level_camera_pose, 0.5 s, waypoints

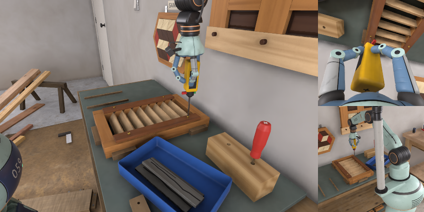R 104 219 601, 5 100 1, -18 0 98, 31, tips 0 -26 145, 17 -2 140, -10 25 141. Base. Camera 1207, 0 47 88, 100 0 0
R526555400505600501482500598031t500500500i500500500m500500500 B500500500

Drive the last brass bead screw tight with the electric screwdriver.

R526558400504600501482500598015t500524488i477498489m515472487
